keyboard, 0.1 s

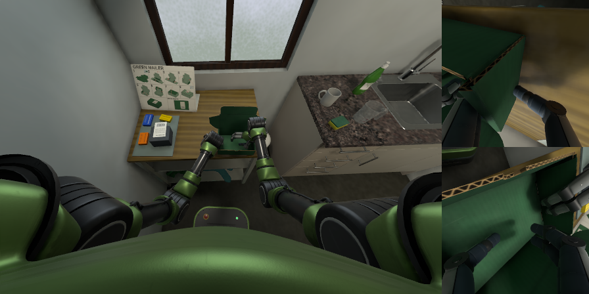R 104 826 477, -58 80 19, -76 -61 24, 50, tips 0 -34 145, 12 33 146, -12 33 147. L -24 838 475, 34 82 45, -93 36 4, 4, tips 0 4 142, 12 -16 144, -12 -18 146. Base. Camera 864, 0 88 47, 100 0 0

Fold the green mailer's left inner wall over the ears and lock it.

R> a1 r1 z15 L> d1 j3 x4 thumb 0 1 1 index 0 -1 1
